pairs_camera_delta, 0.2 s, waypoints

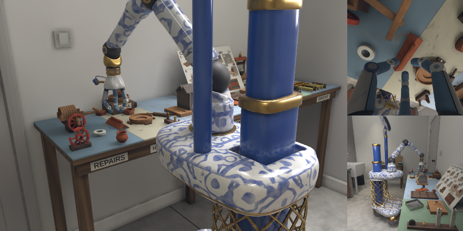R -247 -28 1361, 2 96 28, 77 -19 60, 30, tips 0 -23 147, 20 12 146, -20 11 146. Base. Camera 442, -3 -96 -29

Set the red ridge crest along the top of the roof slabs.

position x=+2 y=+17 z=+6 rotation rx=+0.3 ry=+0.6 rz=-0.3 grip=+1 thumb thumb_x=+0 thumb_y=+0 thumb_z=+0 index index_x=+0 index_y=+0 index_z=+0 middle middle_x=+0 middle_y=+0 middle_z=+0 | base forward=+0 left=+0 turn_left=+0.0
